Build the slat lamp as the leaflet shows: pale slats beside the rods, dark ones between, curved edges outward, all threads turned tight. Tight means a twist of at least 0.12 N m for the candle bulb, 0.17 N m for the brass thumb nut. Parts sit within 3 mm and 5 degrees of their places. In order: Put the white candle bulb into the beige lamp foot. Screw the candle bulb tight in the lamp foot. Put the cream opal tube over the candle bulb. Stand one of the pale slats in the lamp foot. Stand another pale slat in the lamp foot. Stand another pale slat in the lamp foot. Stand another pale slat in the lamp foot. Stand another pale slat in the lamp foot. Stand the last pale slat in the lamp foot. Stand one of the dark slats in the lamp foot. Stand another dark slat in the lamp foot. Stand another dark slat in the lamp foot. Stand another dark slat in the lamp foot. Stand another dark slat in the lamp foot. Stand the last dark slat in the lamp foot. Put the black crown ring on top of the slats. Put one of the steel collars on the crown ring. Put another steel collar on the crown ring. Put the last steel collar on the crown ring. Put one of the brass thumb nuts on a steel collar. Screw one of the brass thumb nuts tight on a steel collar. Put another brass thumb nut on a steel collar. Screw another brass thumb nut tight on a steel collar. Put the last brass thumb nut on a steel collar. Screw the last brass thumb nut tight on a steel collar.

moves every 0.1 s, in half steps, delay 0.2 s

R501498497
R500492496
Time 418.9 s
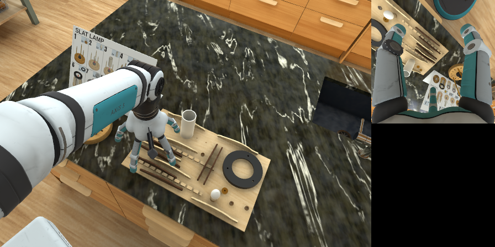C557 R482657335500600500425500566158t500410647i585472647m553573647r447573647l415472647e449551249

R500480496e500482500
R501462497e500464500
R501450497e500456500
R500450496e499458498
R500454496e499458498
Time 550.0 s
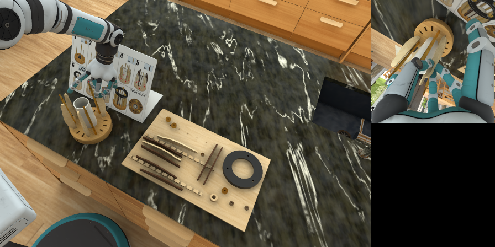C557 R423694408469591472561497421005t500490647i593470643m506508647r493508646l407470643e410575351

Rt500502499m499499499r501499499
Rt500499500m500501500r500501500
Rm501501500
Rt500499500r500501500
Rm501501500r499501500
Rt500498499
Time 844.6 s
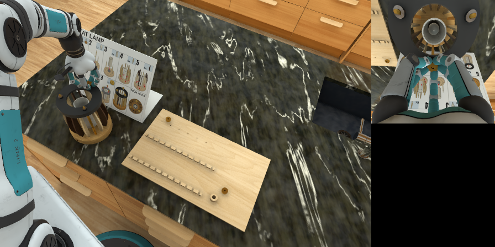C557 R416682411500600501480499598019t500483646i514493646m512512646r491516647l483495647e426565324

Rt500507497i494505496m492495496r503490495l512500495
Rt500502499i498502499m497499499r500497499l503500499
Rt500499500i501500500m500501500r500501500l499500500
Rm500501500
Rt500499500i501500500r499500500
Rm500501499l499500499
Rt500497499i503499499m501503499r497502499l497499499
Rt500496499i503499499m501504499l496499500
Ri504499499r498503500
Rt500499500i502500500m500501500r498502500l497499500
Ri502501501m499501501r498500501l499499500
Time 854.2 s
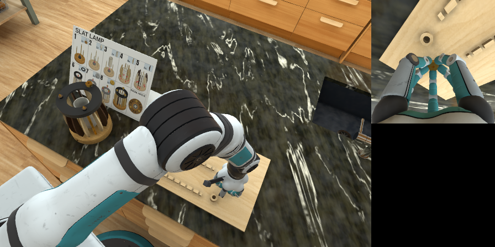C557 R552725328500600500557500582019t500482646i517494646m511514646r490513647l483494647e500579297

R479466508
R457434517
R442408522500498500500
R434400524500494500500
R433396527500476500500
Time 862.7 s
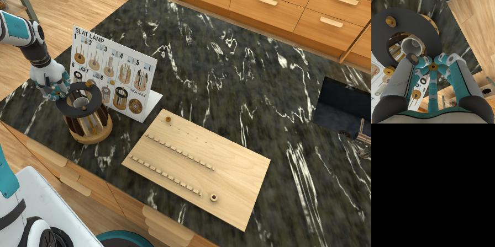C557 R393681396500600500427500568019t500482646i518494646m512514646r491513647l484494647e416559317

R503496496502606499500
R501496497501606502500
R501496497501608502500
R501496497500608500500t501508496i489503495m491493495r504491495l512502494
R501496497500606500500
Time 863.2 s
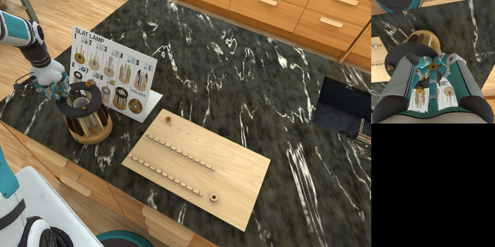C557 R393681396500600500517500598019t500482646i517493646m511514646r491513647l483494647e417558316

R501496497500606500500
R501496497502608499500
R501498497502608499500
R500498496500606500500t501508496m493493495r506493494
R501496497500606500500
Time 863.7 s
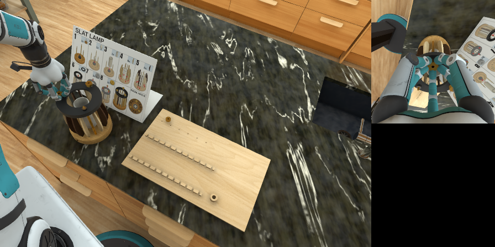C557 R393681396501600500592499538019t500482646i517494646m510514646r489512647l483493647e416558316

R501498497500608500500
R501498497502608499500t501507497i490502495m494494496r506493496l511503494
R501496497502606499500t500503498i496501498m497497498r503497498l505501497
R499496498502606499500t500499500i501500500m501500500r500499500l500499500
R499498498500580500500r499500500
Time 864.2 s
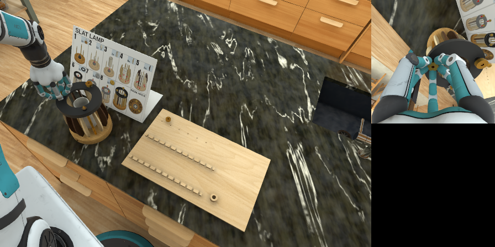C557 R393681396501600500582499443019t500482646i517494646m510514647r489513646l483494647e416559316

R501498497500536500500t500499500m500501500l500499500
R501498497t500499500i501500500r499500500l499500500
Rt500498500i502499500m500502500r499501500l498500500
Rt500497500i503499500m501503499r498502499l497499499
Rt500498500
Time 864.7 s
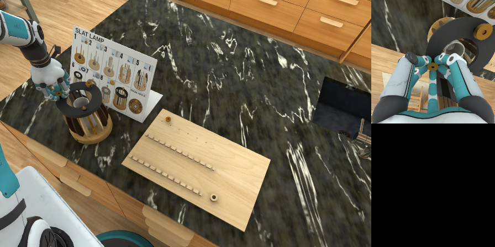C557 R393681396500600499549499413024t500480646i519494647m512516647r488515647l481493647e416559317

Rl498499500
R503498496500474500500m501501500r499502500l498500500
R504498498500430500500i501500500
R504498498501402502500l499501500
R503498496501394502500t500499500r500501500l500501500
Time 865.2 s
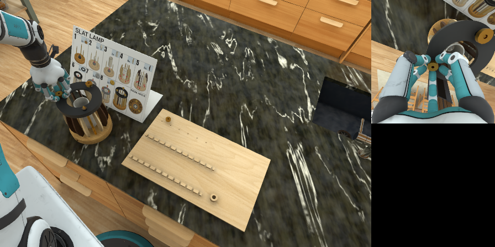C557 R393681396501600499561499421028t500478646i521493647m513518646r486517646l478492647e416559317

R503496496500394500500
R501496497500394500500
R500498496500394500500
R500498496500394500500
R501498497500394500500
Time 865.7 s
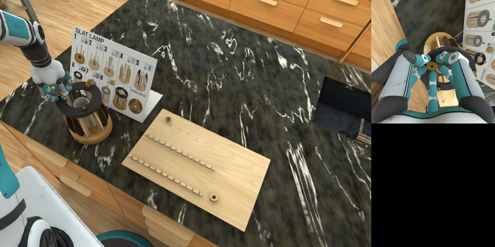C557 R394681396500600500599500517030t500477646i522493647m513518646r486518646l478493647e417558316

R501498497500394500500
R501498497500394500500
R500498496500392500500
R500498496500392500500
R501498497500394500500
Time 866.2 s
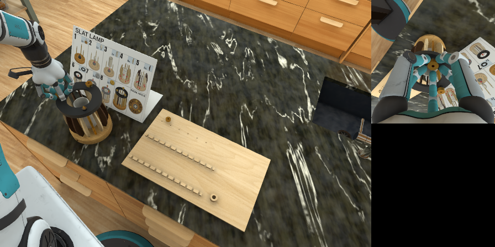C557 R394681396500600500549500587030t500477646i522493647m513518646r486518646l478493647e417558316

R501498497500394500500
R501498497500394500500
R501498497500394500500
R501498497500394500500
R500498496500394500500
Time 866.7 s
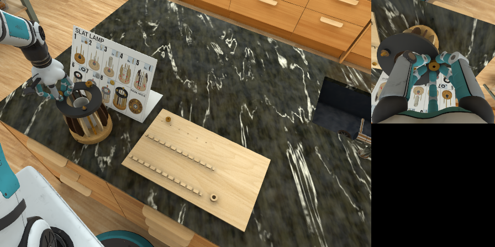C557 R394681396499600500445499583030t500477646i522493647m513518646r486518646l478493647e417558316

R500496496500394500500
R501496497500394500500
R501498497500392500500
R501498497500392500500
R501498497500394500500
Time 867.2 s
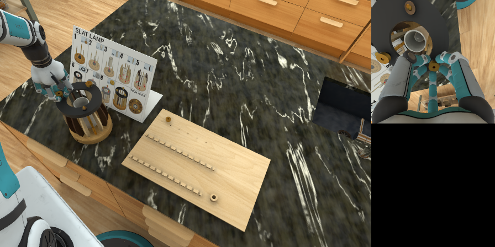C557 R394681396499600500400499499030t500477646i522493647m513518646r486518646l478493647e417558316

R501498497502394499500
R500498496502394499500
R498498496500394500500
R499498498500394500500t500502500i497501500m499498500r502499500l503501500
R501498497500394500500t500504500i495501500m498497500r503497500l505502500
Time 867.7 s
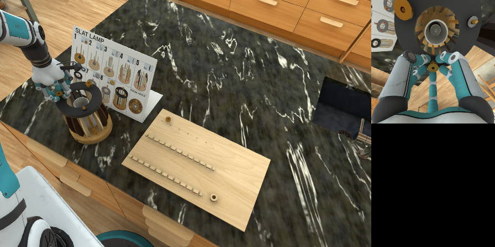C557 R394681396500600500446500416030t500477646i522493647m513518646r486518646l478493647e417559317

R501496497500406500500
R500496496500446500500t500504500i495502500m497497500r503496500l503501500
Rt500504500i495502499m497497500r500500499l500500499
R503498496500498500500t500504500i495502500m497496500r500501499l500500499
Rt500500499i498501499m500499500r503498499l504502499
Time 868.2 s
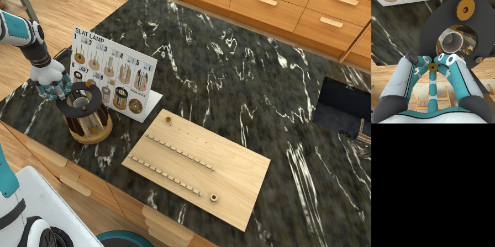C557 R393681396500600500507500400023t500481646i517494647m511515646r487516647l481493648e416559317

Rt500503498i494502497m498496497r506493497l510504496
R500498496500514500500t500504498i493503496m497494496r507491496l512504495
R501498497500554500500t500505498i493503496m496494496
R501498497500590500500t500504498m496495497r505492496l510503495
R501498497502604499500
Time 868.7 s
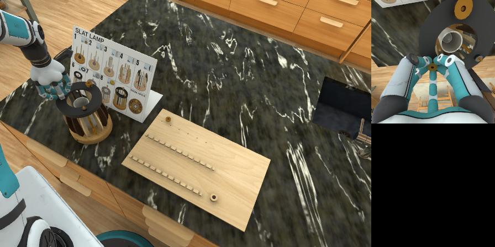C557 R393681396500600499490499401020t500483646i515494647m510513646r489516647l482494647e416559317

R501498497502606499500t500505497i491505494m494494495r506490494l512503494
R502498499500606500500t500506497i490505494m493493495r506489494
R502498499500608500500l513503494
R502498499502608499500
R502498499502606499500
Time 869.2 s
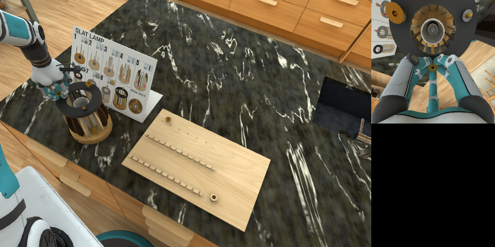C557 R393681396500600499412499453020t500484646i515495647m510514646r489516647l482495647e417559317

R502498499500606500500
R502498499500608500500
R503498501502608499500
R503498501502606499500
R504498500500606500500
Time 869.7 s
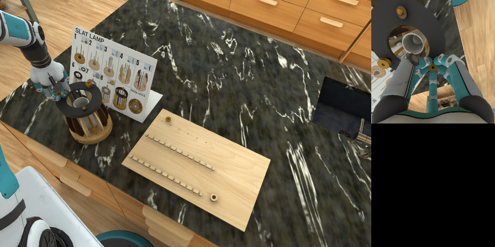C557 R393681396500600500413500549020t500484646i516494647m511514646r489516647l483495647e416558316

R504498500500608500500
R504498500500608500500
R504498500502606499500t500505497i489506494m492493494r504489495l511502494
R504498500502606499500
R506498499500608500500
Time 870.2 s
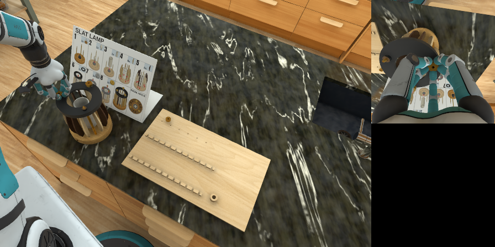C557 R393681396500600500484500599019t500483646i516494647m511514646r489515646l483494647e416558316

R505498497500608500500
R505498497500608500500
R505498497500606500500
R505498497500606500500t500507497i489507494m493494496r505492495l511504494
R504498496502608499500
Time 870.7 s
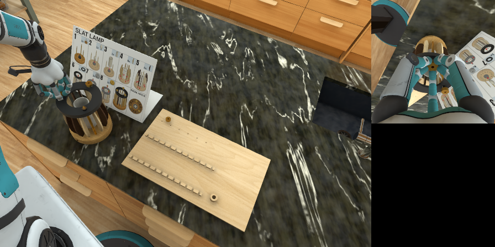C557 R393681396500600500580500559019t500482646i516494647m510513645r488514647l483493647e416558317

R504498496502608499500
R504498496500606500500
R504498496500606500500
R504498496499608498500t500505497i492505495m495495497r505493496l510504495
R503498496499608498500t500502499i497502498m499498499r502497499l504501498
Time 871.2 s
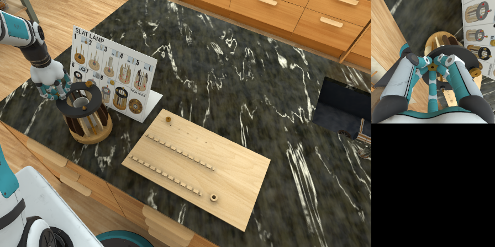C557 R393681396500600500597500474019t500482646i515494647m509513646r488514647l482493647e417558316

R503498496500604500500t500499500i501500500m501500500r501500500l501500500
R503498496500570500500m501501500r500501500l500499500
R503498496500528500500t500499500i501500500l500500499
Rt500499500i501500500m501501500r499501499l500500499
Rt500497500i503499500m502503500r498502499l498499499
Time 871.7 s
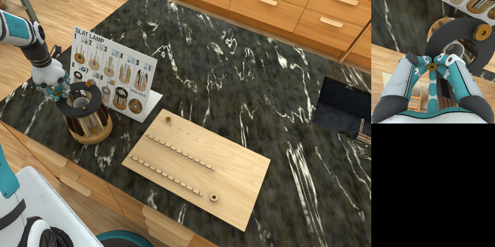C557 R394681396500600499547499412022t500481646i517494647m510514646r487516647l480493648e417559317

Rt500496500i503499500r497503500l498499500
Rt500498500r498502500l498499500
R498498496502498499500r500501500l499499500
R498498496500466500500i503500500m501501500
R500498496500422500500m501501500l500501499
